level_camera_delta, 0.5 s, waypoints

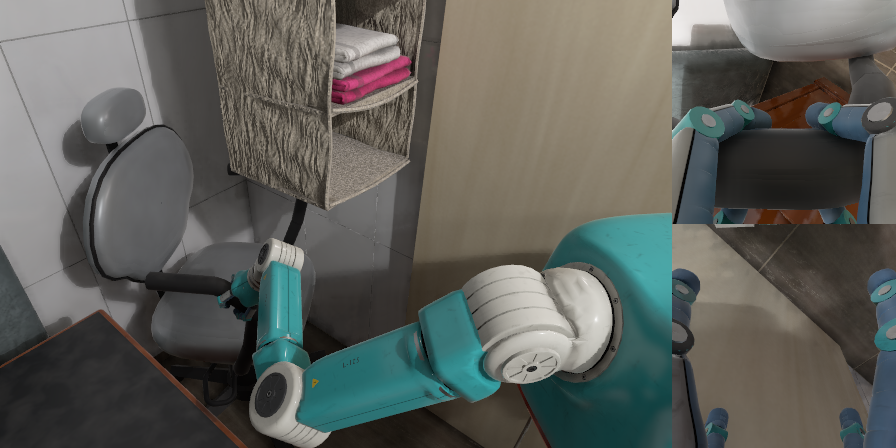R 477 857 622, 0 100 7, -75 -4 66, 126, tips 0 -73 123, 72 0 123, 0 72 123, -72 0 123. L -220 699 699, -55 79 27, 77 35 53, 32, tips 0 28 120, 20 0 120, 0 -18 120, -16 0 119. Camera 1438, 0 57 82, 100 0 0

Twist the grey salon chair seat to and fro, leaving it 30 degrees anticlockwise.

R501499499500500500500i500500500r500500500 L401488478500538503485t500484494i478500486m500523485r521500486
